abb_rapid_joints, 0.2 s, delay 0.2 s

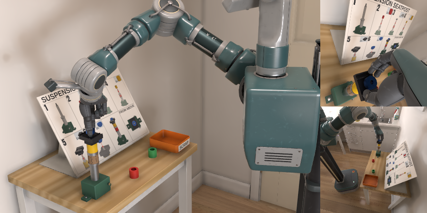R joints 124 13 -125 92 98 -94 137, 555 -67 982, 1 0 -100, 32 -95 1, 34, tips 15 22 124, 24 71 126, 6 71 125, -9 40 66, -21 39 59. Torso joints 611. Base. Camera 137 979 1469, 18 -92 -36, -98 -18 -3
MoveAbsJ [124.1,13.2,-124.6,92.0,98.1,-93.8,137.2], vmax, fine, tool0;
g_MoveTo 33.8;
Set_thumb [14.8,22.3,124.2];
Set_index [23.9,71.0,125.7];
Set_middle [6.4,71.4,125.5];
Set_ring [-9.5,40.3,65.7];
Set_little [-21.2,39.1,59.5];
Set_torso [610.7];
Set_base [0.0,0.0,0.0];

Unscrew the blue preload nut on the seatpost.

MoveAbsJ [117.7,6.6,-125.8,70.4,118.1,-108.8,164.3], vmax, fine, tool0;
g_MoveTo 26.2;
Set_thumb [14.8,26.4,124.2];
Set_index [23.9,65.0,125.7];
Set_middle [6.4,66.3,125.5];
Set_ring [-9.5,40.5,66.1];
Set_little [-21.0,39.1,59.6];
Set_base [-0.1,0.1,0.0];
